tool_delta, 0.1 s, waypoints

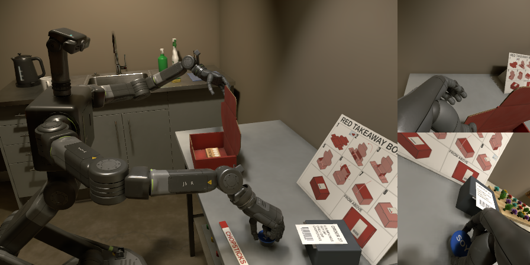R 178 648 723, 6 100 -2, 97 -7 -22, 29, tips 15 13 125, 15 70 125, 7 44 69, -10 40 61, -21 39 55. L 83 432 1446, 15 62 -77, -98 -1 -20, 51, tips 15 -14 124, 21 -80 126, 4 -80 125, -13 -80 121, -27 -83 110. Base. Camera 1530, -1 40 92, 100 3 0

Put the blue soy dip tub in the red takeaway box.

R500503456500500500485t500507499i501493499m500500497r500500497l500500498 L500500500501500500499t500500500i500501500m500498500r500500500l500500500 B500500500
